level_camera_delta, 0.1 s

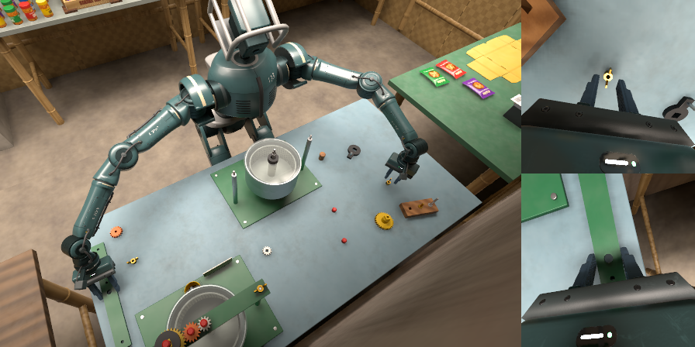R -460 1045 199, 24 87 -44, -88 0 -48, 44. L 606 1018 659, 0 100 0, -80 0 60, 32. Base. Camera 1061, 4 84 55, 100 -5 0

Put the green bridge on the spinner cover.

R500477500500500501490 L500500500
